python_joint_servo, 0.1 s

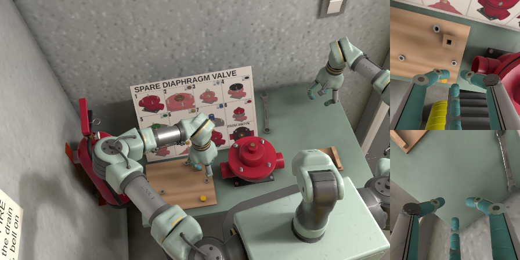R joints 72 49 -69 71 -133 107 156, 581 -381 110, 5 10 -99, 98 18 7, 47, tips 0 -31 147, 27 16 146, -27 16 147. L joints 96 30 -111 111 -116 84 -2, 446 120 107, -1 0 -100, 53 -85 0, 25, tips 0 20 146, 18 -10 146, -18 -10 146. Torso joints 386. Camera -220 238 1307, 57 -9 -82, -29 -95 -10
right.servo_j([1.261, 0.847, -1.210, 1.237, -2.316, 1.862, 2.714])
right.gripper.move(0.047)
right.move_thumb(0.000, -0.031, 0.147)
right.move_index(0.027, 0.016, 0.146)
right.move_middle(-0.027, 0.016, 0.147)
left.servo_j([1.680, 0.524, -1.940, 1.942, -2.018, 1.474, -0.031])
left.gripper.move(0.025)
left.move_thumb(0.000, 0.020, 0.146)
left.move_index(0.018, -0.010, 0.146)
left.move_middle(-0.018, -0.010, 0.146)
torso.move(0.386)

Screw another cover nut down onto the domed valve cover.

right.servo_j([1.261, 0.849, -1.210, 1.240, -2.316, 1.863, 2.716])
right.move_thumb(0.000, -0.031, 0.146)
right.move_middle(-0.027, 0.017, 0.147)
left.servo_j([1.581, 0.516, -1.969, 1.912, -2.110, 1.420, 0.071])
left.move_thumb(0.000, 0.021, 0.146)
